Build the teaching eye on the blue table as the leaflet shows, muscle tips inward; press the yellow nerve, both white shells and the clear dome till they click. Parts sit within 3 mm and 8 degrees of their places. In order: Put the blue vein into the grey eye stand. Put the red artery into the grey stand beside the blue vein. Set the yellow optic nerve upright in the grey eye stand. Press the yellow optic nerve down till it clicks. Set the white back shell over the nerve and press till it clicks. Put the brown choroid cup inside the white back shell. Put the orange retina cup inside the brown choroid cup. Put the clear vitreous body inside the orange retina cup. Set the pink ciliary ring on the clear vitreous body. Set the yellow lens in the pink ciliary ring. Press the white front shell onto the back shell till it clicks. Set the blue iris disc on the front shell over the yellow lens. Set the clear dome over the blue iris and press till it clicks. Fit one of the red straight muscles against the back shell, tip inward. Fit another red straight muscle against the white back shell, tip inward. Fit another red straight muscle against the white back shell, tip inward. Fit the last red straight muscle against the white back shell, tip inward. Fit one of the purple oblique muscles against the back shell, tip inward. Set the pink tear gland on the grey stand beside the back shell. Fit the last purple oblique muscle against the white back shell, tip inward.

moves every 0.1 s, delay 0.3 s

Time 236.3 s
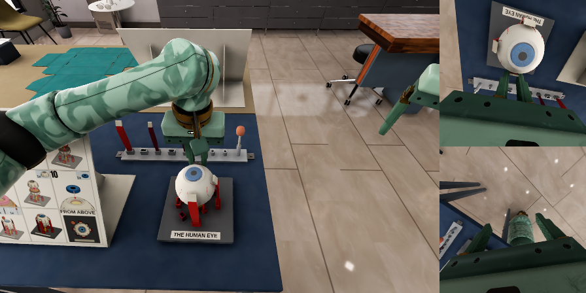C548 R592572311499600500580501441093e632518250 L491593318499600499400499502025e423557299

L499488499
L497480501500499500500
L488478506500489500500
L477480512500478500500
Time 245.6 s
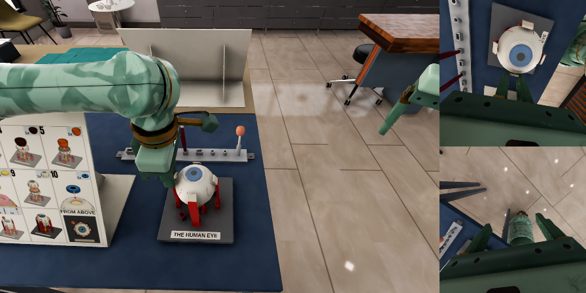C548 R592572311499600500580501441093e632518250 L478592306500600500498500400016e406538295

hold
hold
hold
hold
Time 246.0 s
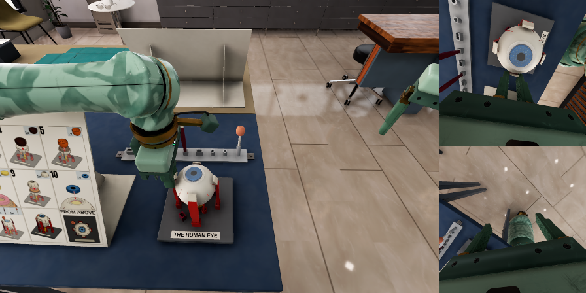C548 R592572311499600500580501441093e632518250 L478592306500600500498500400016e406538295

L500500500500500500511
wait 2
L500499499
L500495499
L500487500
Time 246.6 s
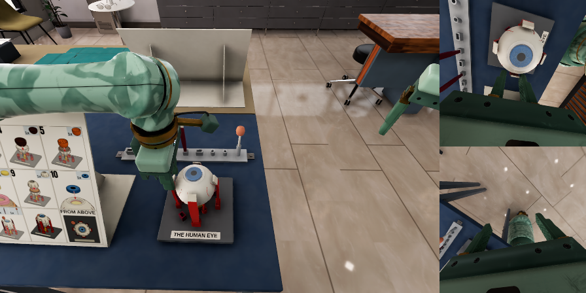C548 R592572311499600500580501441093e632518250 L478592306500600500498500400027e406538295

L500481506500496500500
L500481520500485500500
L500485530500474500500
L499489533500467500500
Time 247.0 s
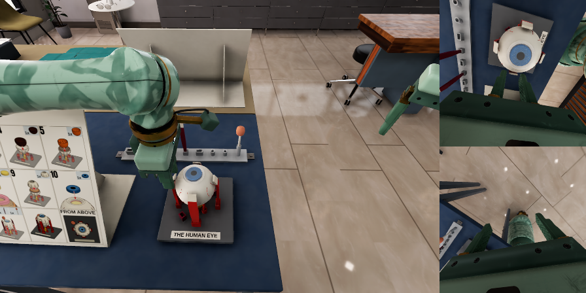C548 R592572311499600500580501441093e632518250 L478590306500600500497500400027e406536295

L499492531500464500500
L500494529501463500500
L500495528501463500500
L500496528501463500500
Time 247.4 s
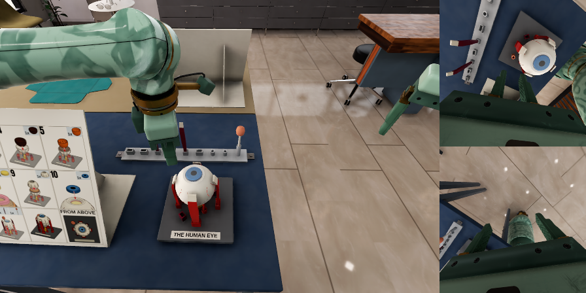C548 R592572311499600500580501441093e632518250 L478583317500600500531500405027e408529295

L499496529501462500500
L500496529501462500500
L500497531501464500500
L500499534501466500500
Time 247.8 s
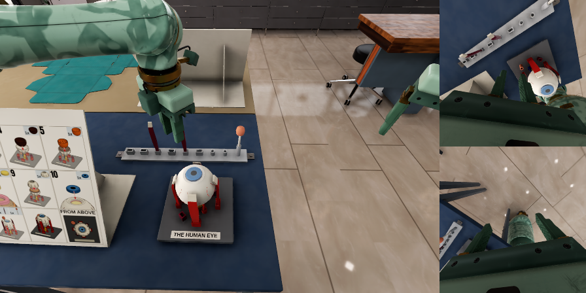C548 R592572311499600500580501441093e632518250 L478581329500600500576500435027e413524297

L499502532501473500500
L499507520501485500500
L500510509501495500500
L500508503501499500500
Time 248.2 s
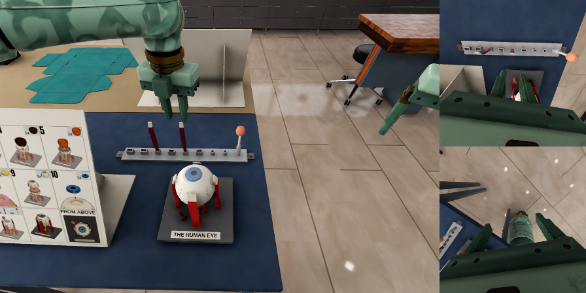C548 R592572311500600500580501441093e632518250 L478580343500600500599500484027e421521298

L500504501
hold
hold
hold
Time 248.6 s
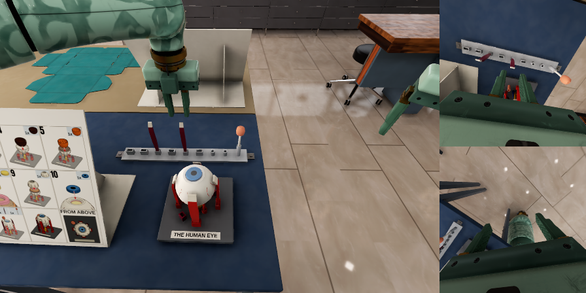C548 R592572311499600500581501441093e632518250 L478583349500600500600500499027e424524300

L500509497
L499518495499500500500
L499522495
L500520497
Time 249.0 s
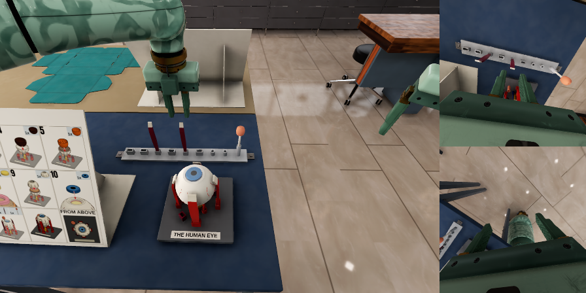C548 R592572311499600500580501441093e632518250 L478584349500600501600500498027e424524300

L500515499
L500510499
L500506499
L500503499
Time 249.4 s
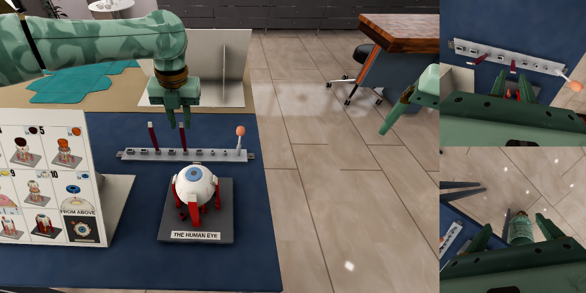C548 R592572311499600500580501441093e632518250 L478593348500600500600500499027e423528300

hold
L500500500
hold
hold
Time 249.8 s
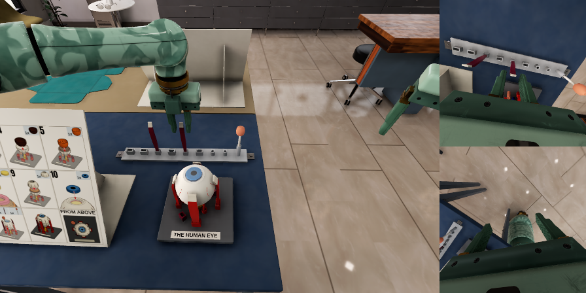C548 R592572311499600500580501441093e632518250 L478595348500600500600500498027e423530301

L499499499500500500480
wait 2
L500500500
L500498500
L500492500
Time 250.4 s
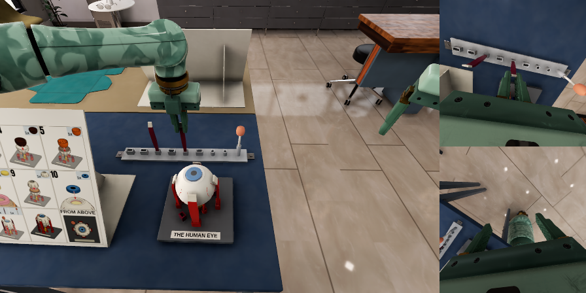C548 R592572311499600500580501441093e632518250 L478595348500600500600500498010e423530301

L500485500
L500480499
L500477499
L500479499
L500483500
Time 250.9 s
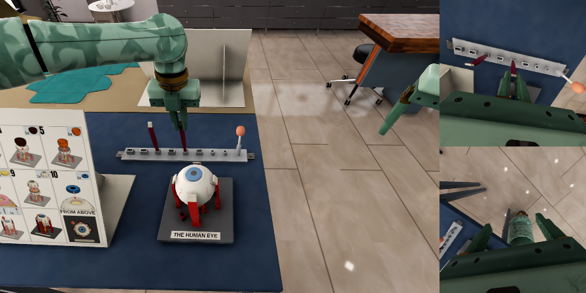C548 R592572311499600500580501441093e632518250 L478593348500600500600500499010e423529300

L500491500
hold
hold
hold
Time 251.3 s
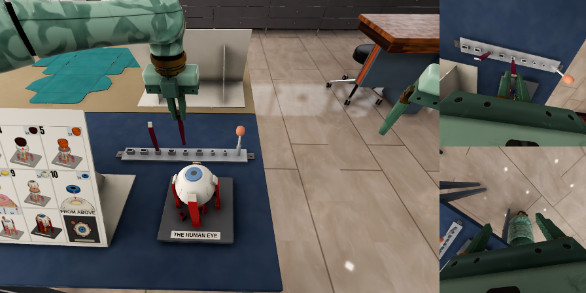C548 R592572311499600500580501441093e632518250 L478584348500600500600500498010e423524300

Le502493499
Le505483497
Le508478496
L500499499e509479496
Re500500500 Le510479495
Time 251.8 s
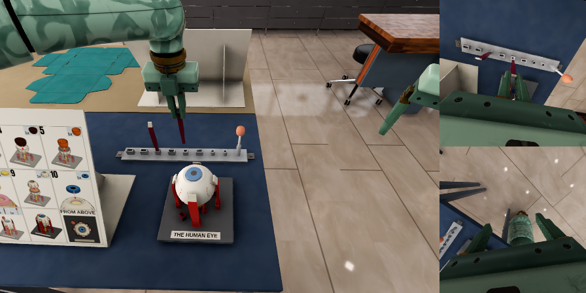C548 R592572311499600500580501441093e632518250 L478583348500600500600500499010e424523299

hold
hold
hold
hold
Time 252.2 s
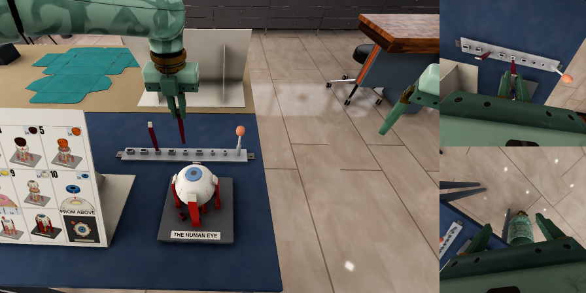C548 R592572311499600500580501441093e632518250 L478583348500600500600500498010e428513298

L503496495500508500500
L506493491500517500500e494503500
L508493489500527500500
L508497489500534500500
L508498490500538500500
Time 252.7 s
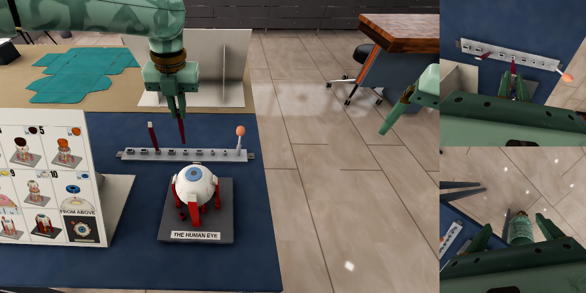C548 R592572311499600500580501441093e632518250 L478583347500600500600500494010e428512297

L508499490499539499500
L507499490499539500500
L506499490500539500500
L506499491500539500500
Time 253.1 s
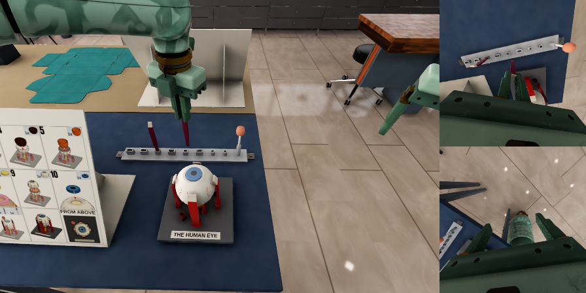C548 R592572311499600500580501441093e632518250 L482581343500600500586500449010e425516298

L506500492499539499500
L507500492500539499500
L506500492500538500500
L506500492500538500500
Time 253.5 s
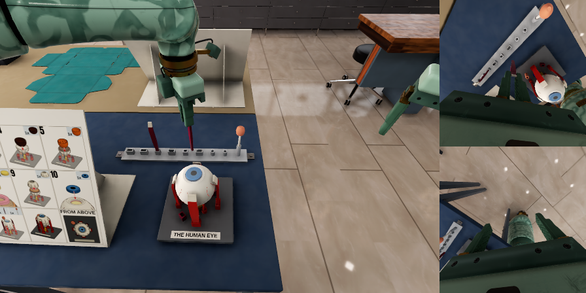C548 R592572311499600500580501441093e632518250 L484581339500600500544500410010e424520299

L506500492500539500500e501508502
L506500492500539500500
L506500492500539500500
L506500491499539500500
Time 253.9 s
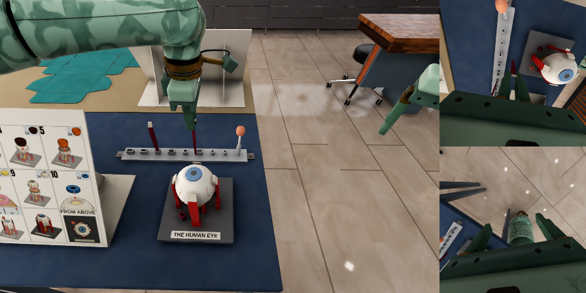C548 R592572311499600500580501441093e632518250 L487581336500600500488500401010e424525300

L506500492499539500500
L506501492500539500500
L506501492500539499500
L506501492500539499500
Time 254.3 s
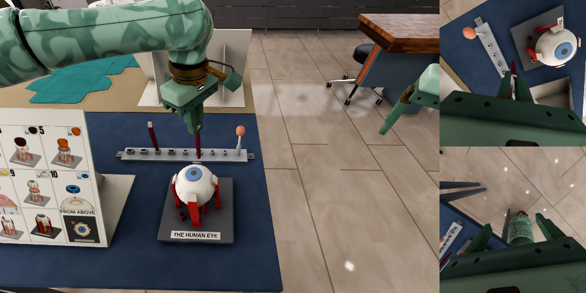C548 R592572311499600500580501441093e632518250 L490581332500600500435500424010e424529301

L506501491500539500500
L506501491500539500500
L507501491500539500500
L507502490499538500500e505509501
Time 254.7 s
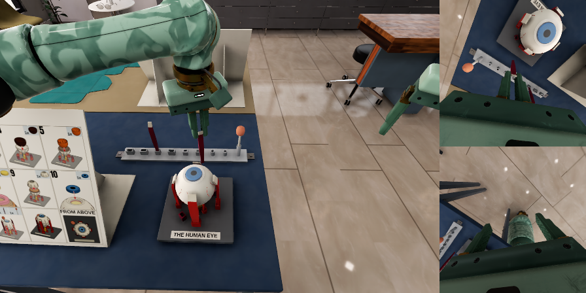C548 R592572311499600500580501441093e632518250 L492582329500600500404500472010e425535302

L508502489499538500500
L508503489500537500500
L508504489500534500500
L506507491500523500500
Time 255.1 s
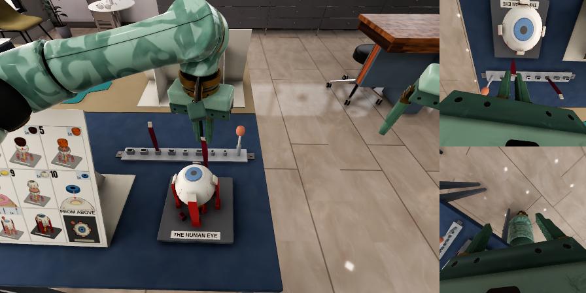C548 R592572311499600500580501441093e632518250 L495583325500600500404500529010e427540302

L504510494500511500500
L502508496500504500500
L501504498
L501501499
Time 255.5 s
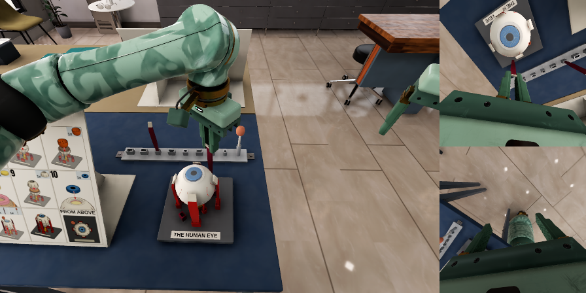C548 R592572311499600500580501441093e632518250 L498585321500600500428500569010e430545302

L500500499500500500500
hold
hold
hold
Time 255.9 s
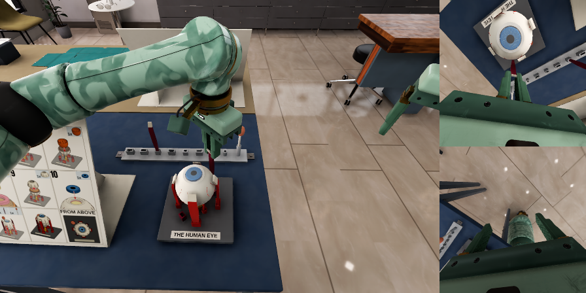C548 R592572311499600500580501441093e632518250 L499587320500600500430500572010e430547302

L500499499
L500500496
L501500494
L501500494500501500500
L501499494
L501500494
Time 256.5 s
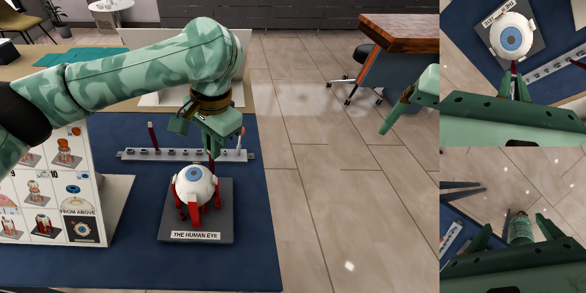C548 R592572311499600500580501441093e632518250 L499587319500600500431500572010e430547302

L501500494
L501500493500500501500
L501499493
L501499494
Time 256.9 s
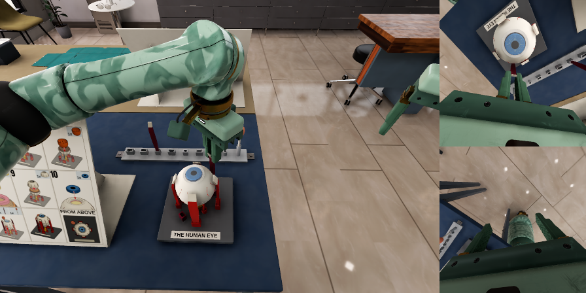C548 R592572311499600500580501441093e632518250 L499588317500600500431500573010e430547302

L500500494499500500500
L500502496
L500504498
L500506499
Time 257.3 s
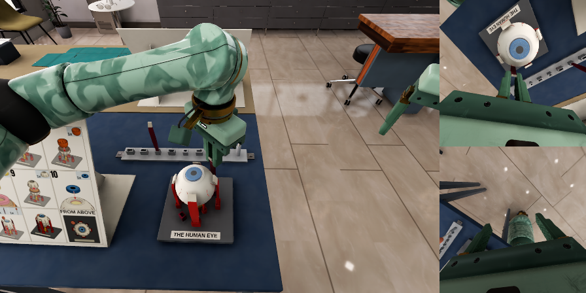C548 R592572311499600500580501441093e632518250 L500588314499600500431499573010e430546302

L500506500
L500505500
L500505499
L500505499
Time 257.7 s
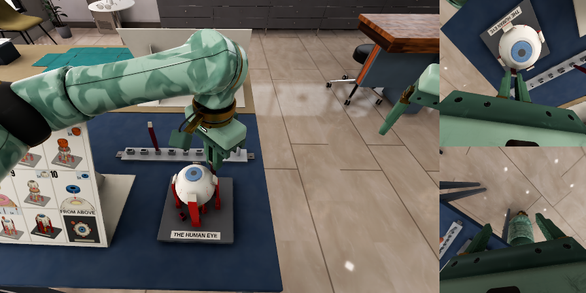C548 R592572311499600500580501441093e632518250 L500589313499600499431500573010e430547302

L500506499
L500506500
L500505500
L500505499
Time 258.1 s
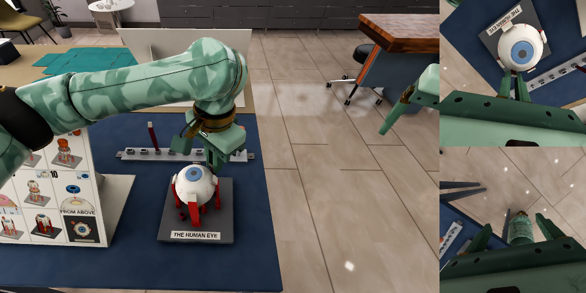C548 R592572311499600500580501441093e632518250 L500592313498600499431499573010e430549302

L500504499
L500500500
hold
hold
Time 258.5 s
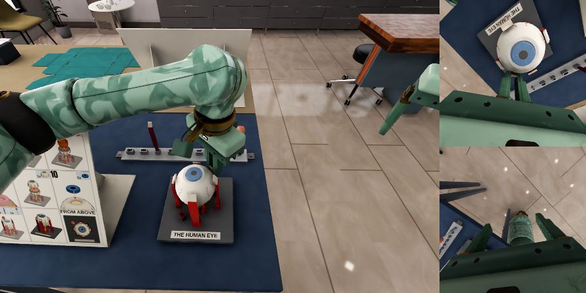C548 R592572311499600500580501441093e632518250 L500594314499600499431500573010e430551302

L500499499
hold
hold
L500500499500500500524
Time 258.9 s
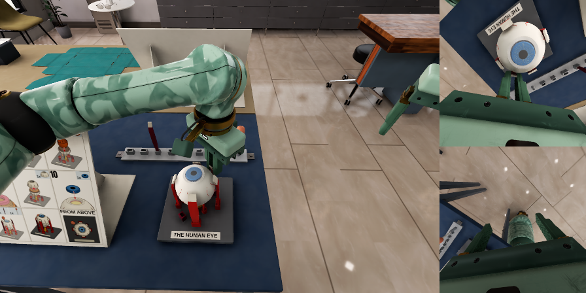C548 R592572311499600500580501441093e632518250 L500594314498600499431500573010e430551302

hold
hold
hold
L499497500
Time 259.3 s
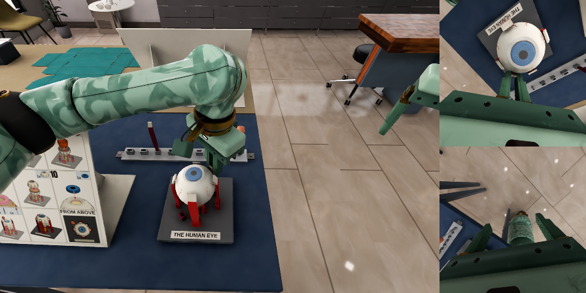C548 R592572311499600500580501441093e632518250 L500594313498600499431500573019e430551302

L499489500
L501481502
L506478512500498500500
L512479523500496500500
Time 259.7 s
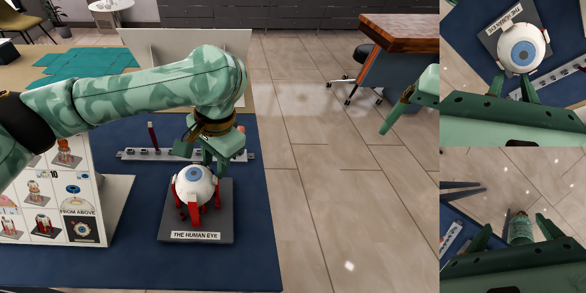C548 R592572311499600500580501441093e632518250 L500593313498600499431500573034e430550302

L517483534501492499500
L520488541501489499500
L522492544501488499500
L523494544501488499500
